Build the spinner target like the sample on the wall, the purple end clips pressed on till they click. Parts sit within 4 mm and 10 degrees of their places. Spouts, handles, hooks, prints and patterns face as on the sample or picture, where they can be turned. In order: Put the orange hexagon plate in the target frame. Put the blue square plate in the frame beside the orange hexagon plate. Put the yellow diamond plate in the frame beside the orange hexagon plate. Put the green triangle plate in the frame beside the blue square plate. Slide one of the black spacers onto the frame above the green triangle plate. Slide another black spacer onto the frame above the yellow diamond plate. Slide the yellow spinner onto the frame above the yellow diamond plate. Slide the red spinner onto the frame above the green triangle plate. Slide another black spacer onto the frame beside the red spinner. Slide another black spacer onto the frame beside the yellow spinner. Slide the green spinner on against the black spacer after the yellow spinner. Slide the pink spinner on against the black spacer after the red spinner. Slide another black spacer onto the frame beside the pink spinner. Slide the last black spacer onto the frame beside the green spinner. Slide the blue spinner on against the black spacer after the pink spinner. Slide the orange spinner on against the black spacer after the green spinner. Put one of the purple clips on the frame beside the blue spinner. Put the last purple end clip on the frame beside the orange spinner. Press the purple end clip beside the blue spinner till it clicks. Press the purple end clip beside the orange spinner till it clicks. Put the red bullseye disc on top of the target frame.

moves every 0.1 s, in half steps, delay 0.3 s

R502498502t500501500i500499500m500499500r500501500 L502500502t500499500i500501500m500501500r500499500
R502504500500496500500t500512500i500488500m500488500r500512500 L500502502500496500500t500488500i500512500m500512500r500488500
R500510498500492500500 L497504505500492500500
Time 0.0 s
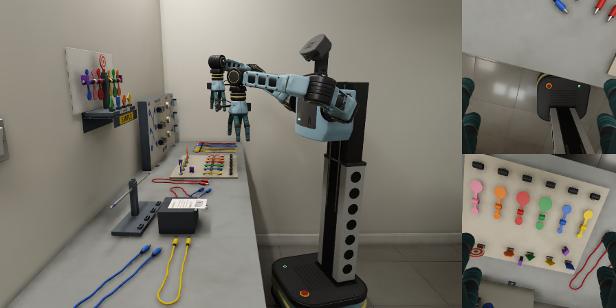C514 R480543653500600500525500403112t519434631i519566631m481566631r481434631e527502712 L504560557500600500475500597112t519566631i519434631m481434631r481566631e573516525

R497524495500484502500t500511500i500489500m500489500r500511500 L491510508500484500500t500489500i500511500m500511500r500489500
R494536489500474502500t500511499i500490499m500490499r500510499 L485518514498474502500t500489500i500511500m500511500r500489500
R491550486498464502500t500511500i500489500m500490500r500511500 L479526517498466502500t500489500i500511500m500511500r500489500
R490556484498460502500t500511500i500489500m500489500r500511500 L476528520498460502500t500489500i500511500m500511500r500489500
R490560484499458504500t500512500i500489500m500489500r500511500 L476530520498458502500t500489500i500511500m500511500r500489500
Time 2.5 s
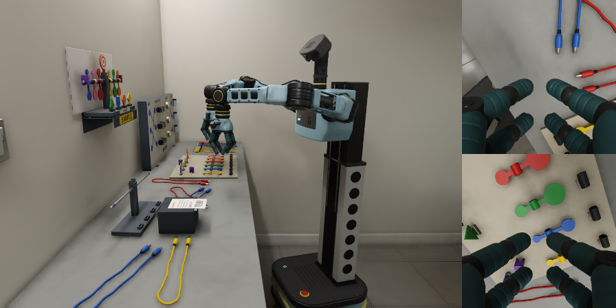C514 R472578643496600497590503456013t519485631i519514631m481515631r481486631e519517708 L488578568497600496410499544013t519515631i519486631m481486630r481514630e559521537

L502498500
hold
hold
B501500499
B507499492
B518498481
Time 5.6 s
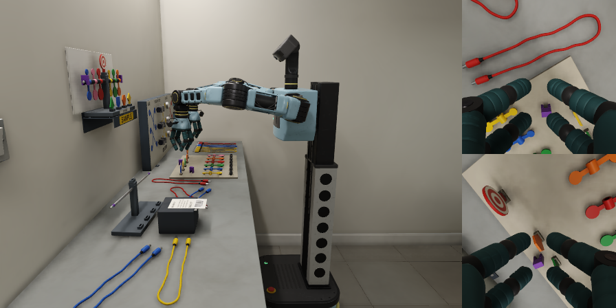C514 R443584676495600498588504452013t519485631i519514631m481515631r481486631e503522727 L441584603497600495413499548013t519515631i519485631m481485631r481515631e501524557

R485548495499460504500 L492542522499458504500
R487544495498460502500 L494540522498460502500
R487542497500464502500 L494536520498464502500
R489532496501472504500 L495528515500472502500
R493522497501480504500 L498520509500480502500
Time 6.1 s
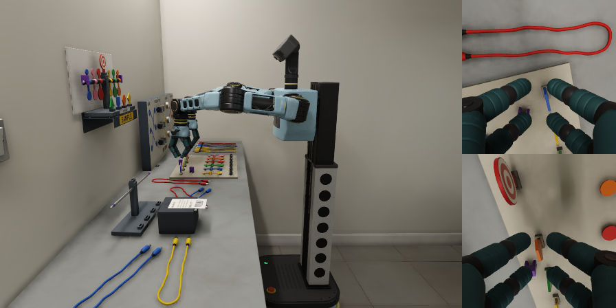C514 R439596675494600496598506482013t519485631i519514631m481515631r481486631e501528725 L438593608496600494402497518013t519515631i519485631m481485631r481515631e499528563

hold
L502502502
hold
R504498499500500500500
hold
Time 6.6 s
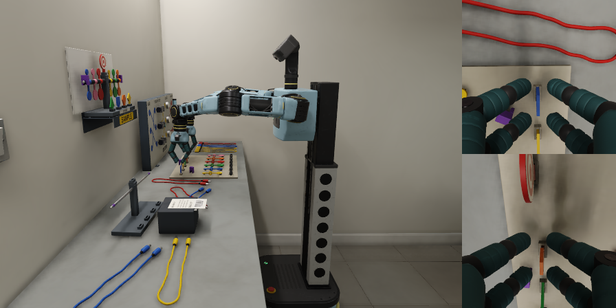C514 R437601674493600495600507500013t519485631i519514631m481515631r481486631e500531723 L437599611496600493400496500013t519515631i519485631m481485631r481515631e498530566

R502500500
R502504500 L502504498
R503512497 L502512498
R505524497 L502524500
R503534497 L504534499
R504538499 L504538499
R502534500 L504534499
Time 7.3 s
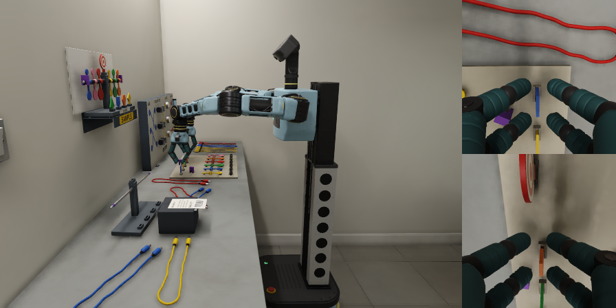C514 R437603674493600495600507500013t519485631i519514631m481515631r481486631e500532723 L437600611496600493400496500013t519515631i519485631m481485631r481515631e498531566

R504524499500500500500 L502524500
R504514499 L502514500
hold
R502500500
hold
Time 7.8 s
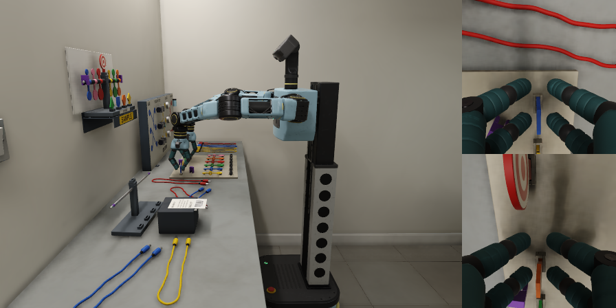C514 R437610674493600495600507500013t519485631i519514631m481515631r481486631e499535722 L437607611496600493400496500013t519515631i519485631m481485631r481515631e497535567

hold
Lt500495500i500505500m500510498r500489498
hold
Lr500491498
Lm500506498r500494498
Lm500509497r500491497
Lm500512495r500488495
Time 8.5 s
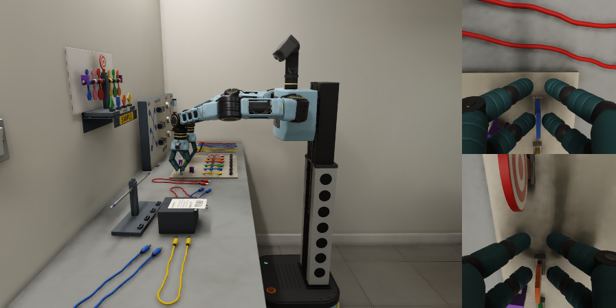C514 R437611674493600495600507500013t519485631i519514631m481515631r481486631e499535722 L437608611496600493400496500006t519511631i519489631m481491630r481508630e497535567

Lm500515494r500485494
Lm500516493r500483492
Lm500517492r500482491
Lm500518490r500482490
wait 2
Rm500489498r500510498
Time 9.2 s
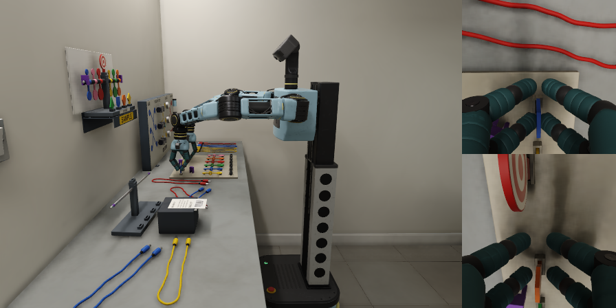C514 R437611674493600495600507500013t519485631i519514631m481515631r481486631e499535722 L437608611496600493400496500004t519510631i519490631m481492631r481507631e497535567

hold
Rm500491498
Rm500494498r500505498
Rm500491497r500509497
Rm500488495r500512495
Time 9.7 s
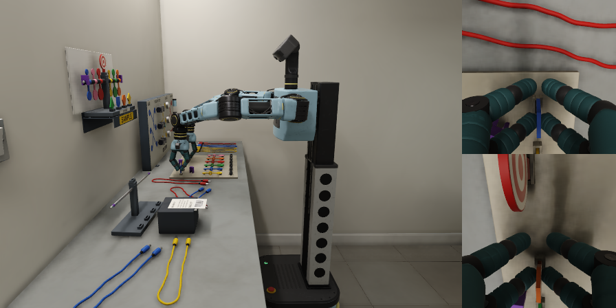C514 R437611674493600495600507500013t519485631i519514631m481508630r481491630e499535722 L437608611496600493400496500004t519510631i519490631m481493630r481507630e497535567

Rm500485493r500515493
Rm500483491r500517491
Rm500482490r500518490
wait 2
R502496500 L504496499
R502492500 L504492499
R502480500 L502484500
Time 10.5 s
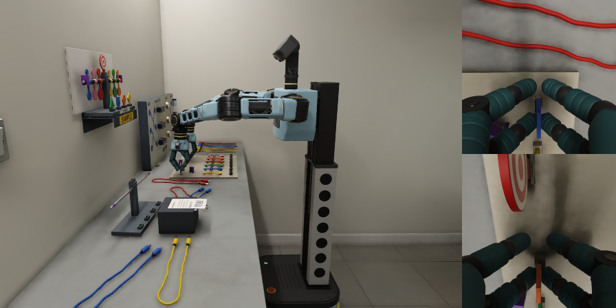C514 R437611674493600495600507500013t519485631i519514631m481507630r481493630e499535722 L437608611496600493400496500004t519510631i519490631m481493630r481507630e497535567

R502470502 L503474497
R503454503499504504500 L503464487
R504444507498510509500 L504456471502500502500
R503440514495518515500 L506454443505502505500
R500446518492524522500e525464540 L507454421508502507500
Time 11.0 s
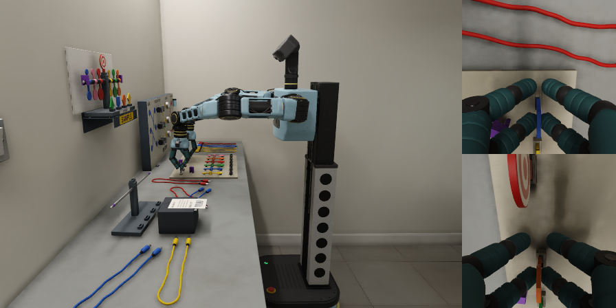C514 R437606674492600494600508499013t519485631i519514631m481507630r481493630e500533723 L437604610496600493400496500004t519510631i519490631m481493630r481507630e497533566

R498456521491528526500e528472543 L510456402510504508500
R501468522491530526500 L509458392512504508500
R501476524491532526500 L509460388512504508500
R499480525491532526500 L509462388510504508500
R499482523491530526500 L508464394510504508500e552490429
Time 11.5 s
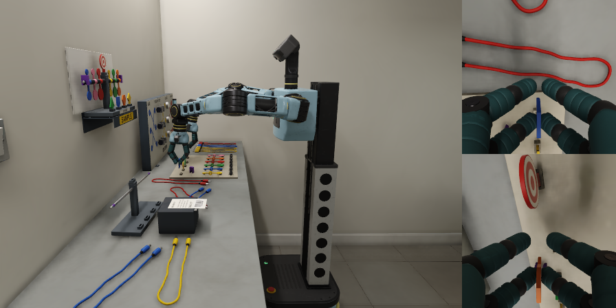C514 R436595678475597492595523481013t519485631i519514631m481507630r481493630e506526733 L438594593491600499400491502004t519510631i519490631m481493630r481507630e504528548

R500482520491528524500 L508466402508504507500
R501486516492522520500 L508474425507502505500
R501490512495516513500 L507482447505502503500
L504490472
hold
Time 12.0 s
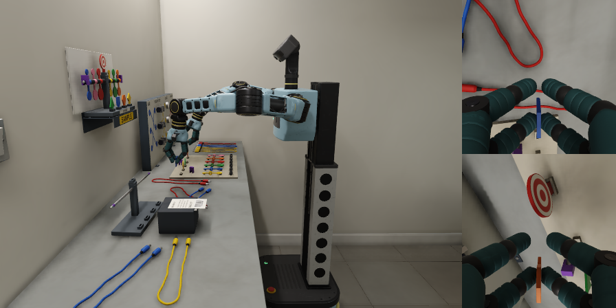C514 R435591683456589494583538459013t519485631i519514631m481507630r481493630e511525740 L439587571485599507401485504004t519510631i519490631m481493630r481507630e516526532

hold
hold
R504498501
R504498501500500502500
hold
B500503501
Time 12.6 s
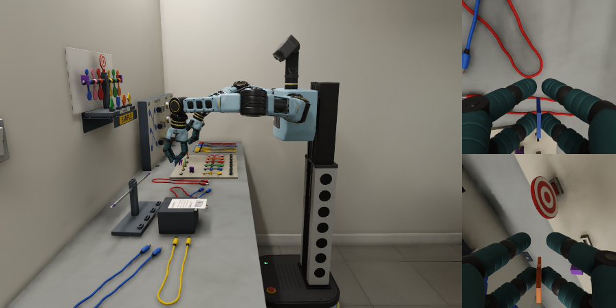C514 R435591683453588494580540455013t519485631i519514631m481507630r481493630e512525741 L440586567485598508401484504004t519510631i519490631m481493630r481507630e518526530

B500511505
B499523510
L502500491 B499535514
B498546518
B498553522
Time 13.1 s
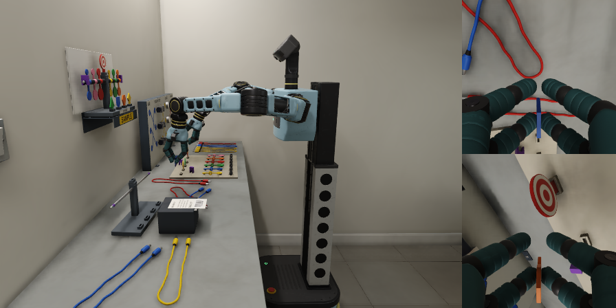C514 R434591680452588494580540456013t519485631i519514631m481507630r481493630e511525736 L440585564485599507401484503004t519510631i519490631m481493630r481507630e520526525

B498558524
B498560525
B497559524
B497555523
B498549521
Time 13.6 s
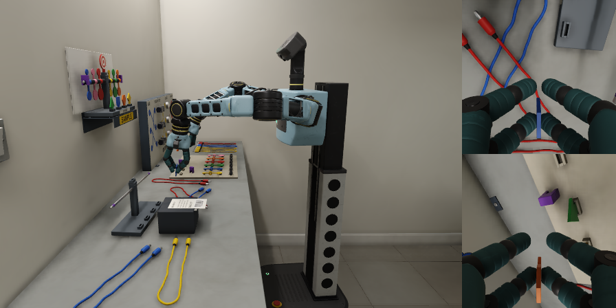C514 R434591640453588490583541462013t519485631i519514631m481507630r481493630e505525701 L449586525484598507401484496004t519510631i519490631m481493630r481507630e531526491

B499541518
B499531513
B499519508
B500508503
B502508503
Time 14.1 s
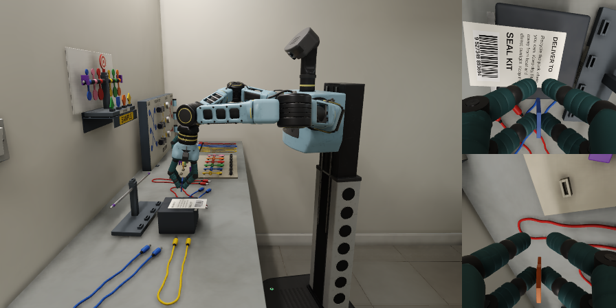C514 R436590602454588487586541469013t519485631i519514631m481507630r481493630e503525671 L460586488483598506402484488004t519510631i519490631m481493630r481507630e543526463

B504517507
B506531513
B509542518
B511551522
B512556524
